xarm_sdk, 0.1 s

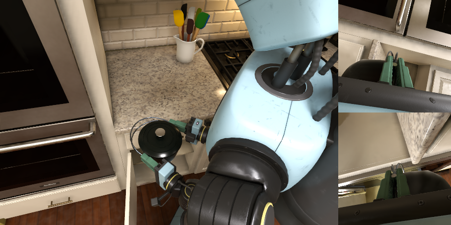R 283 -114 1003, 99 9 -7, -7 0 -100, 10. L 290 75 999, 98 -21 -8, 8 0 100, 10. Camera 73 358 1678, 28 -58 -76, -87 -50 6
right.set_servo_cartesian([283.4, -114.3, 1003.3, -94.2, 0.4, -84.8])
right.set_gripper_position(77)
left.set_servo_cartesian([289.6, 74.9, 999.2, 94.6, 0.7, 78.1])
left.set_gripper_position(77)

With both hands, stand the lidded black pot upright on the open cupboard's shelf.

right.set_servo_cartesian([283.4, -114.2, 980.2, -93.6, 0.9, -85.0])
right.set_gripper_position(0)
left.set_servo_cartesian([289.6, 75.9, 975.2, 94.4, 0.5, 78.1])
left.set_gripper_position(0)
